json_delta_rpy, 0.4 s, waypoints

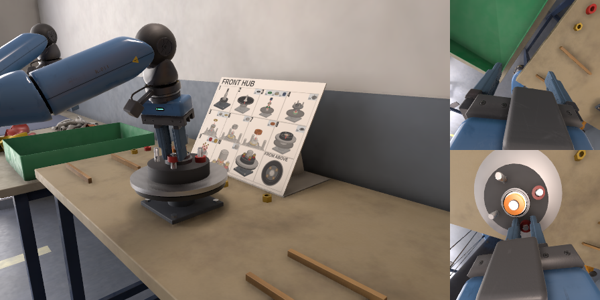R 497 -231 141, 18 11 -98, 50 -87 0, 24. L 461 396 186, 14 7 -99, 43 -90 0, 94. Base. Camera 118 -850 341, 62 74 -26, 76 -65 -2

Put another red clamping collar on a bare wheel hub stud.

{"right": {"position": {"x": 0.1, "y": 0.1, "z": -11.1}, "grip": 0.00}, "left": {"position": {"x": 0.0, "y": 0.1, "z": 0.0}}, "base": {"forward": 0.1, "left": 0.0, "turn_left": 0.0}}
